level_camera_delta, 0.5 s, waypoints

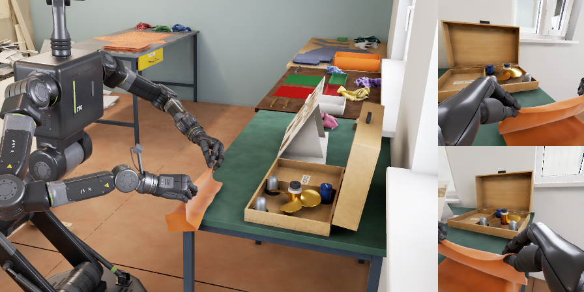R -77 670 1347, 42 68 60, 91 -32 -26, 0, tips 16 42 125, 24 51 126, 7 49 125, -10 42 56, -22 41 51. L -14 671 1553, 3 68 -73, -91 32 26, 0, tips 13 -43 125, 26 -49 125, 4 -53 126, -10 -43 56, -22 -42 51. Base. Camera 1556, 1 36 93, 100 -2 0

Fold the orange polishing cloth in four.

R537488489509500521500t501522490i496488495m498490494r500500500l501500501 L538487488504501522500t504474490i495511496m501512494r499500500l501501501 B500500500
